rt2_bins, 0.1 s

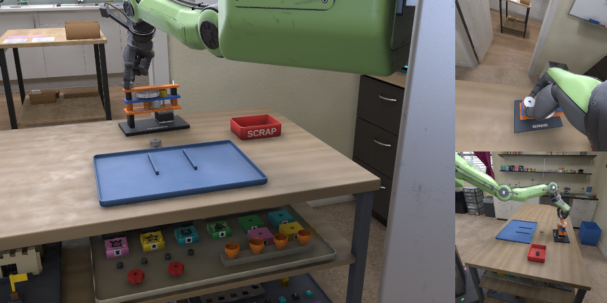R 713 -400 988, 18 23 -96, 51 -85 -11, 12, tips 14 28 124, 15 65 125, 7 45 63, -10 44 55. Base. Camera -135 445 1245, 51 -78 -36, -84 -54 -1

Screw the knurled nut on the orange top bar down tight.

0 127 128 128 136 111 111 255 128 130 128 128 127 128 128 128 128 128 128 128 128 128 128
